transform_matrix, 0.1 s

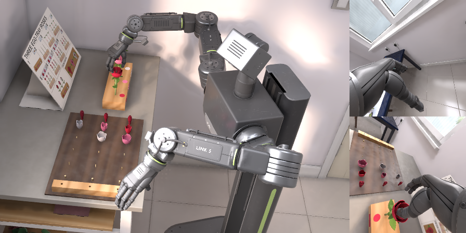R 361 -531 209, 0 0 -100, 90 43 0, 47, tips 13 9 105, 20 68 105, 5 69 106, -8 34 55, -18 33 50. L 483 271 353, 0 0 -100, -94 -34 0, 81, tips 13 10 103, 18 -89 104, 3 -90 105, -11 -90 102, -24 -88 86. Base. Camera 726 1116 1402, -28 -71 -65, -95 29 10
right matrix: -0.428 0.904 -0.001 0.361 0.904 0.428 0.001 -0.531 0.001 0.000 -1.000 0.209; gripper: 0.047; thumb: 0.013 0.009 0.105; index: 0.020 0.068 0.105; middle: 0.005 0.069 0.106; ring: -0.008 0.034 0.055; little: -0.018 0.033 0.050
left matrix: 0.338 -0.941 -0.002 0.483 -0.941 -0.338 0.001 0.271 -0.002 0.002 -1.000 0.353; gripper: 0.081; thumb: 0.013 0.010 0.103; index: 0.018 -0.089 0.104; middle: 0.003 -0.090 0.105; ring: -0.011 -0.090 0.102; little: -0.024 -0.088 0.086
base: 0.000 0.000 0.000

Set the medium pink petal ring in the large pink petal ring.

right matrix: -0.544 0.839 -0.002 0.362 0.839 0.544 0.002 -0.465 0.003 0.000 -1.000 0.194; index: 0.020 0.069 0.105; ring: -0.009 0.034 0.055; little: -0.017 0.033 0.049
left matrix: 0.338 -0.941 -0.003 0.483 -0.941 -0.338 0.000 0.272 -0.001 0.003 -1.000 0.353
